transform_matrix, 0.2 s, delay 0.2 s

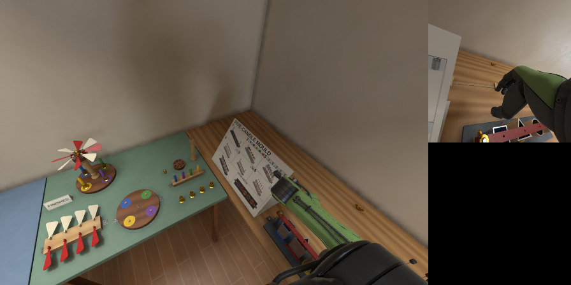R 300 -474 945, 4 -13 -99, -36 -93 11, 40, tips 15 20 124, 23 74 125, 6 75 125, -10 40 66. Base. Camera 126 -31 1612, 67 -27 -69, -37 -93 0
matrix: 0.932 -0.361 0.038 0.300 -0.353 -0.926 -0.130 -0.474 0.082 0.108 -0.991 0.945; gripper: 0.040; thumb: 0.015 0.020 0.124; index: 0.023 0.074 0.125; middle: 0.006 0.075 0.125; ring: -0.010 0.040 0.066
base: 0.000 0.000 0.000

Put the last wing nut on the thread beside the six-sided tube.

matrix: 0.932 -0.361 0.037 0.299 -0.354 -0.926 -0.130 -0.475 0.082 0.108 -0.991 0.944; ring: -0.010 0.041 0.065
base: 0.042 -0.004 -0.214
